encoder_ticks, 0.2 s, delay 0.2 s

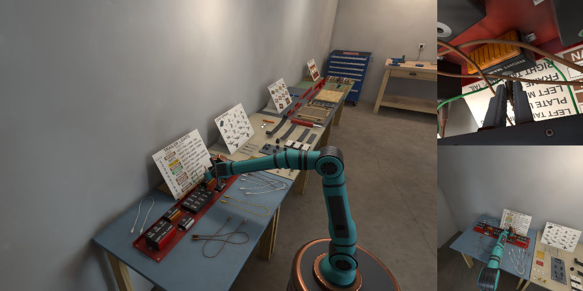R joints 23 13 101 -55 32 71, 798 -423 894, 43 -66 -62, 83 55 -1, 11. Base. Camera 761 895 1859, -3 -87 -49, -100 4 -1
2313,2191,3193,1427,2416,2860,11,0,0,2048

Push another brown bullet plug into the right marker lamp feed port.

2314,2192,3193,1423,2412,2873,0,0,0,2048
